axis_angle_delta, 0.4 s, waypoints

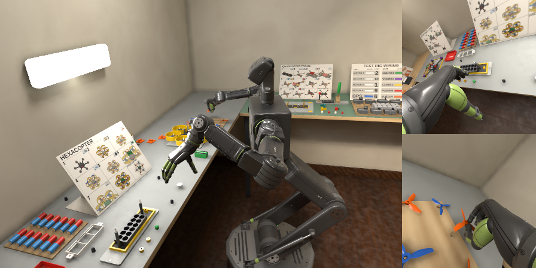R 345 -684 894, 17 -33 -93, 40 -84 38, 0, tips 17 36 106, 19 53 108, 6 43 69, -10 41 61, -22 40 55. L 401 398 1009, 0 -1 -100, -94 -35 0, 96, tips 15 12 123, 21 -106 124, 4 -106 125, -13 -107 122, -28 -104 102. Base. Camera 203 1358 1590, 10 -91 -39, -99 -8 -8

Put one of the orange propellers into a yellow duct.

right position: 1.6 4.5 6.8; rotation: -0.19 0.77 0.61 1.6; gripper: 0.0; thumb: 0.1 0.3 -0.1; index: 0.1 -0.3 -0.1; middle: 0.0 0.1 -0.1; ring: 0.0 0.0 -0.1; little: 0.1 0.1 -0.1
left position: 0.0 0.0 0.0; rotation: 0.06 1.00 -0.04 0.1
base: 0.0 0.0 0.0
